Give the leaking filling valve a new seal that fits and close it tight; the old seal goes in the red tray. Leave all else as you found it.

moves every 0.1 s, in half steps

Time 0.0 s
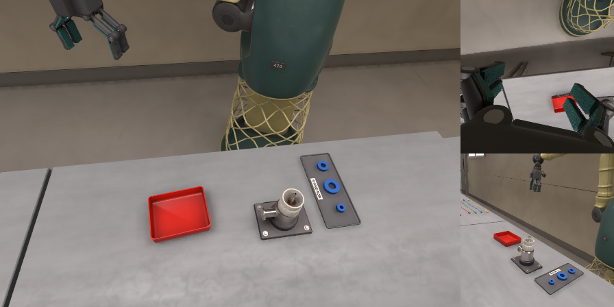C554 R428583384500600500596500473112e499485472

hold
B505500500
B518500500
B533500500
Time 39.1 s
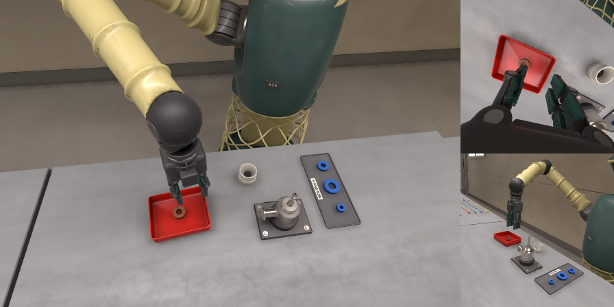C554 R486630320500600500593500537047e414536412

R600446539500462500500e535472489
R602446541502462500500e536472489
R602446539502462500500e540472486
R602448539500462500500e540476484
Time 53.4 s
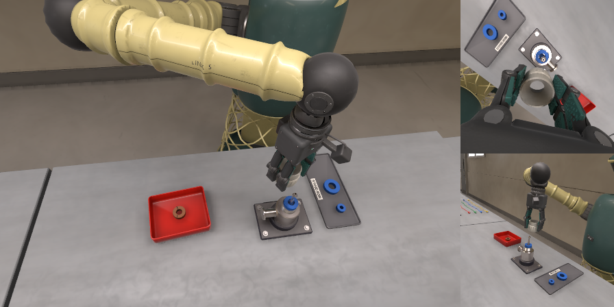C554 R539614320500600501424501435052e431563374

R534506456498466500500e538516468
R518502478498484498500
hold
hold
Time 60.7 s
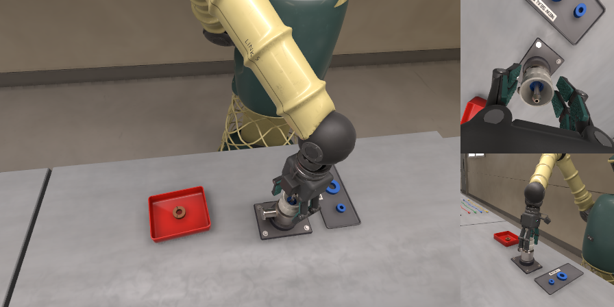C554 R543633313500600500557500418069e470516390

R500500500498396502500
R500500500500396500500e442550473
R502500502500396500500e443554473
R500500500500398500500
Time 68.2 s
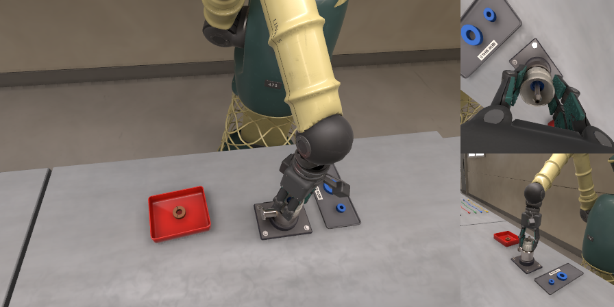C554 R543634313500600500424500434051e503503401

hold
hold
R498500500500498502518
hold
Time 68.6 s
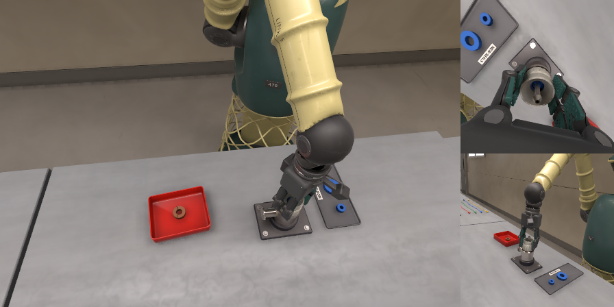C554 R543634313500600500422500437052e505503402

hold
R502500500
R502500500500494500500
R500500500500468500500
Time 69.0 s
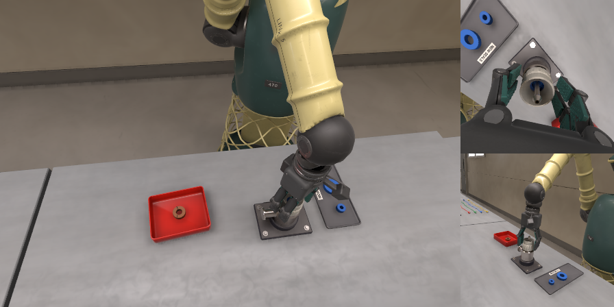C554 R543634313500600500423500436069e505503401

R500500500500436500500
R500500500500414500500
R502500500500402500500e419524473
R502500502500398500500
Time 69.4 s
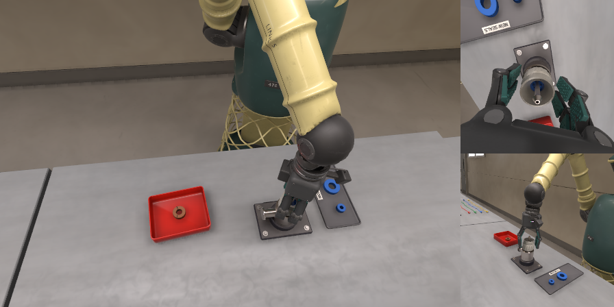C554 R543634313500600500472500404069e491506397

R500500500500396500500e414534468
R500500500500396500500
R500500500500396500500e424542468
R502500502498396502500e427546470
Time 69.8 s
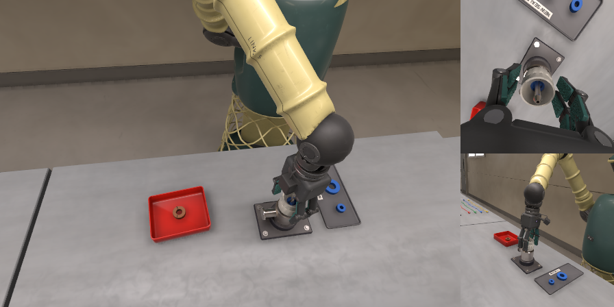C554 R543634313500600500549500413069e474514391

R502500500498396500500
R500500500500398500500e439548471
R500500500500396502500
R500500500500396502500e448552474
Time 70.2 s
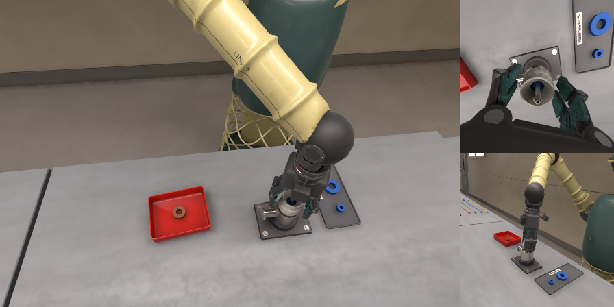C554 R543634313500600500596500473069e461524385

R502500502500398500500
R500502500500396500500e452554475
R500502500500396502500
R502502500500396502500e465550476
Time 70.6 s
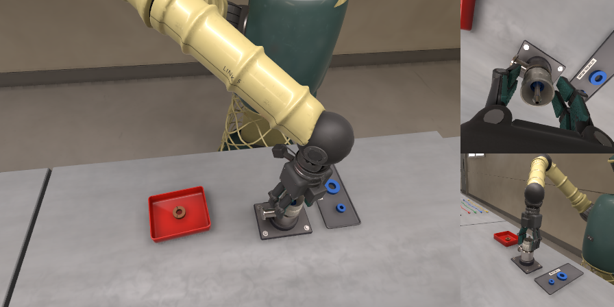C554 R543634314500600500588500548069e451535380

R502500500500396500500e463552479
R500500500500396500500e468550482
R500500500498396500500e474546483
R500500502498396502500e476546484
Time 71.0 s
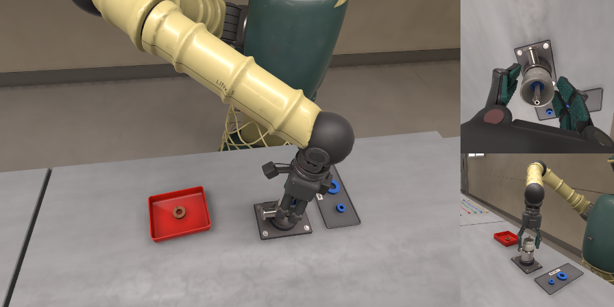C554 R543634313500600500528500596069e444546376

R500500502500396502500
R500502500500396502500e481542486
R502500500500398500500e480546484
R502502502500396500500
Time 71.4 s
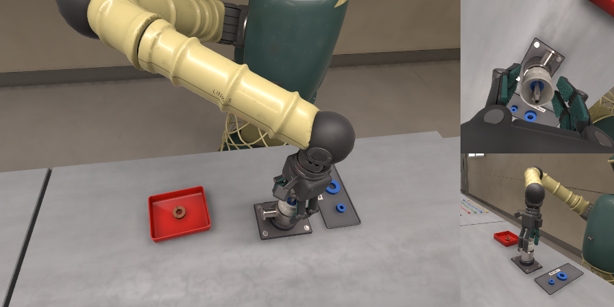C554 R544634314500600500452500588069e440555373

R500500500500396500500e487538488
R500500500498396502500e487540488
R500500500498396502500
R500500500500396502500e491536487
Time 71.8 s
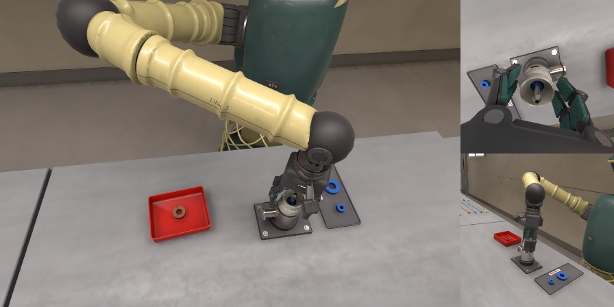C554 R544634314500600500404500529069e437563371

R500500500500394502500
R502502500500396500500e492536489
R500500502500398500500e492536491
R500500500500406502500
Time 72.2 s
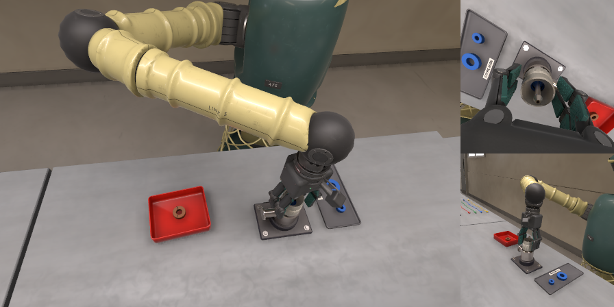C554 R544634314500600500412500453069e435571368

R500500500500422502500e498524492
R502500500500454500500
hold
hold
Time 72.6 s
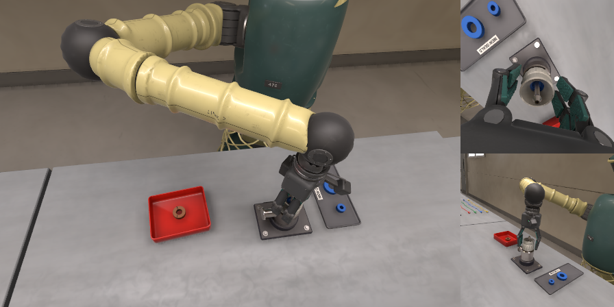C554 R544634313500600500435500424069e435574368

hold
R502500502500500500460
R500500502500500500460
R500500500500500500460
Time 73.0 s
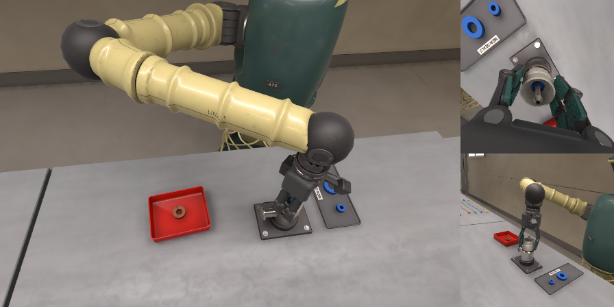C554 R544634314500600500435500424051e435574368

R500500500500500500460
R500500500500506500490
R502500502500532500490
R502500502500564500490e503480505
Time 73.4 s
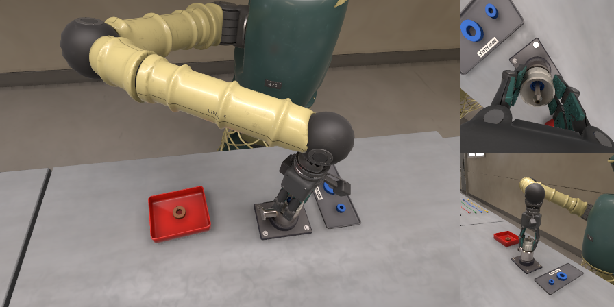C554 R544634314500600500428500431051e435573368

R502500502500588500500e505478505
R500500502500600498500
R500500502500604498500e506468509
R500500502500608498500
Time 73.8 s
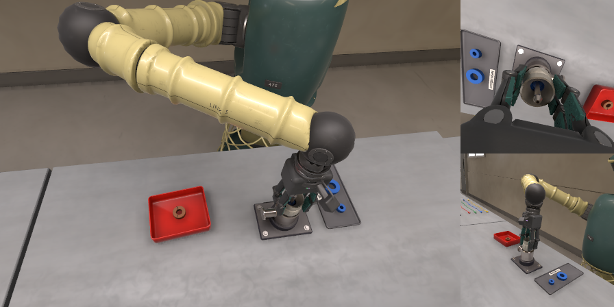C554 R544634314499600500400499494051e436567369

R500500502500608498500e508468511
R500500502500606498500
R500500502499608496500e507466513
R500500502499606496500
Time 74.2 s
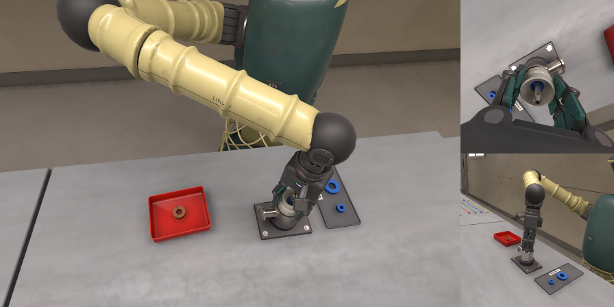C554 R544634314499600500427499568051e439559372

R500500502499606496500e509462515
R500500502498608498500e511462516
R500500502498608498500
R500500502498606498500e518456517
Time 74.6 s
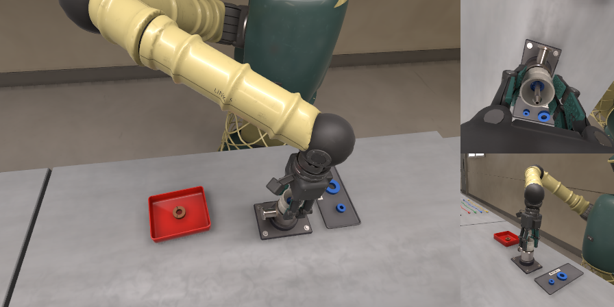C554 R544634313500600501497499600051e442550375

R500500502498606500500
R500500502500608500500e526450519
R500500502500608500500e526452519
R500500502500606500500
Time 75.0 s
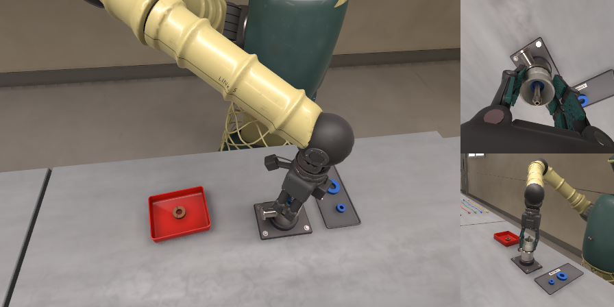C554 R543634313500600500570500572051e447540378

R500500502500606500500e535450522
R500500502500606500500
R500500502500606498500e542450524
R502500502500606498500e544450524
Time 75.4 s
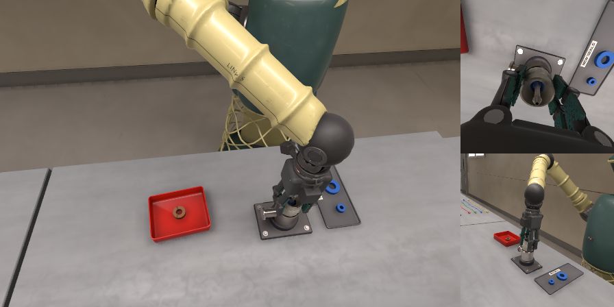C554 R543635313500600500600500501051e456529383

R500500502500608498500
R502500502500606498500e554450526
R502500502500606498500
R500500502500608498500e563452530
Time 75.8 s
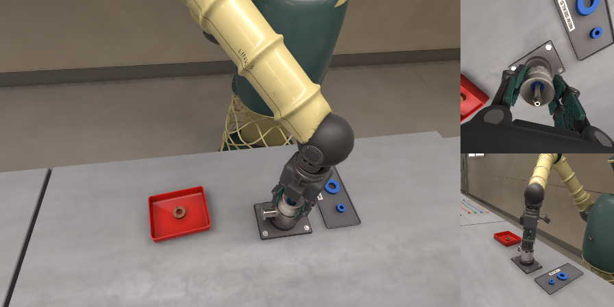C554 R543635313500600500570500429051e468519388

R500500502500606498500
R500500502500606500500e573456530
R500500502500606500500
R500500502500606500500e582464531
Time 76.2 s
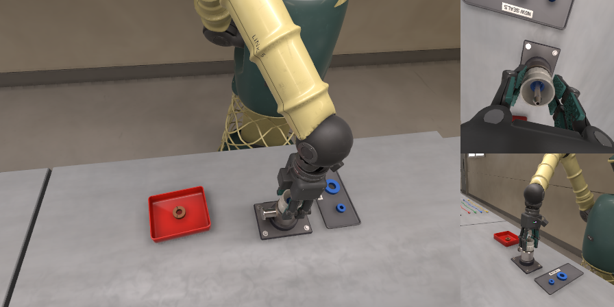C554 R543635313500600500498500400051e483509394

R500500500500606500500
R500500500500600502500e585476528
R500500500500578502500
R500500500500550500500
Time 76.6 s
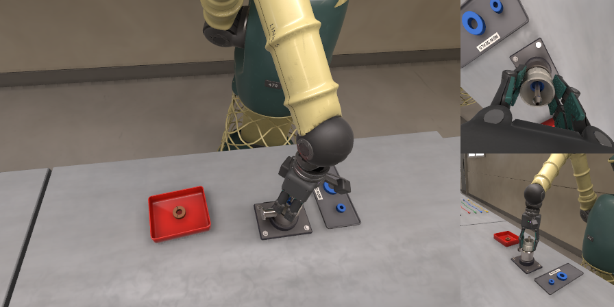C554 R543635313500600500434500425051e499504399

R500500500500526500500
hold
hold
R500500500500506500525
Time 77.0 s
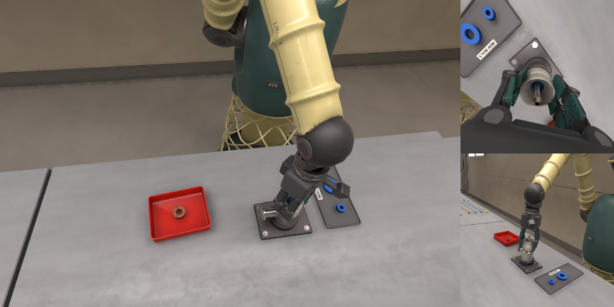C554 R543635313500600500428500431051e502504400

hold
hold
hold
R500496502
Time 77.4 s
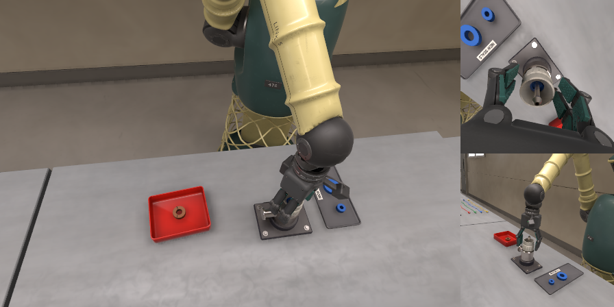C554 R543635313500600500426500433076e502504400

R500476502500494500500
R500450500500486500536
R500422500498476500500e465482527
R500404500500466500500e451482530
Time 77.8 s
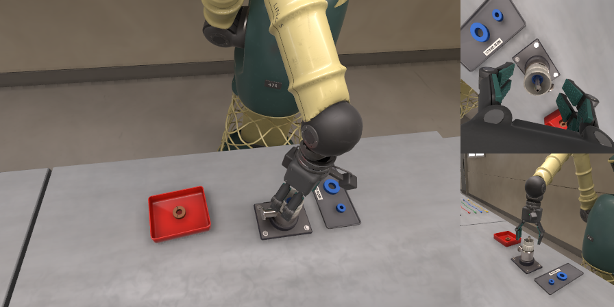C554 R543625313500600500433500425100e498501404

R498396500500460500500e449484529
R498394500500458500500e450486526
R500396500500458502500e455490521
R500402500502460502500e461494518
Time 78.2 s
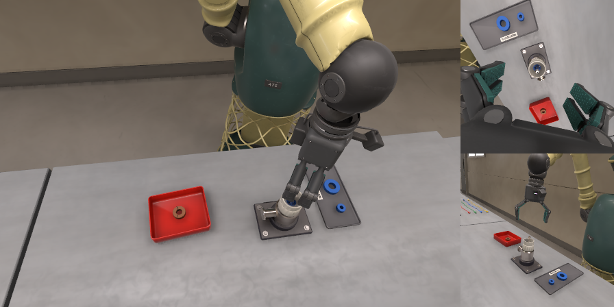C554 R543602313500600499459499409112e488498411

R500422498502468500500e470498512
R500446498500476500500e479500506
R502474500
R502492500
